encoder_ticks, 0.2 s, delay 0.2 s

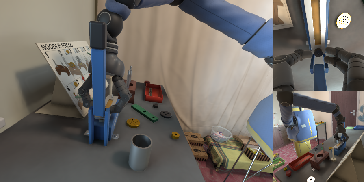R joints 116 16 -112 103 -57 25 -5, 705 113 91, -7 21 -97, -99 -12 4, 34, tips 0 -29 159, 15 28 160, -15 28 160. Torso joints 463. Base. Camera 525 463 316, 21 -91 -36, -96 -27 12
3367,2228,776,3223,1396,2331,1989,34,0,-29,159,15,28,160,-15,28,160,463,0,0,2048

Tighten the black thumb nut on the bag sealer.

3353,2248,777,3219,1442,2364,1926,47,0,-36,159,15,34,160,-15,34,160,463,0,0,2048
